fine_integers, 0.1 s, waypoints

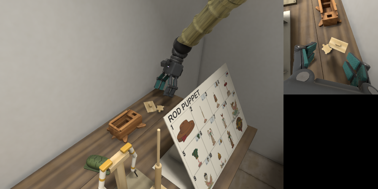R 802 -332 93, 15 48 -86, 82 -55 -17, 90. Camera 454 333 587, 48 -67 -57, -83 -56 -4
80219,-33200,9259,-24211,-12268,-5099,8984

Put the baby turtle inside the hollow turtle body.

79935,-31829,8953,-21018,-14375,-5472,8985
